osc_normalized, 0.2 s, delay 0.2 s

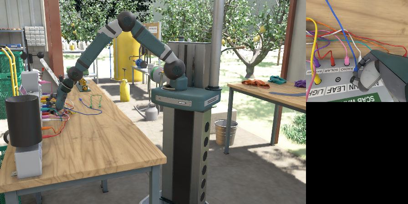R 506 -490 103, 38 -87 -32, 23 42 -88, 1, tips 19 35 107, 18 58 109, 7 45 62. Base. Camera 1286 722 482, -79 -55 -25, -57 82 1

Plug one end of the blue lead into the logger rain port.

[0.017, -0.009, 0.002, 0.000, 0.000, 0.000, 1.00, 0.000, 0.000, 0.000, 0.000, 0.000, 0.000, 0.000, 0.000, 0.000, 0.000, 0.000, 0.000]
